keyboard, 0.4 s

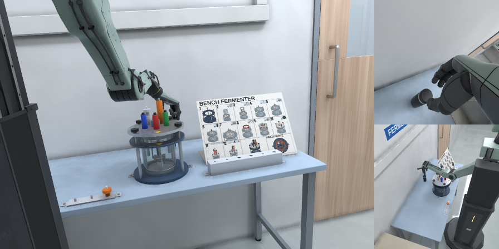R -117 285 1234, 1 100 0, 75 0 66, 40, tips 19 27 148, 31 85 150, 9 86 150, -13 48 80. Base. Camera 439, -2 24 97, 100 8 0

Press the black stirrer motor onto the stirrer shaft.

> a1 f2 z14 thumb 0 -7 -1 index 1 7 0 middle 0 7 0
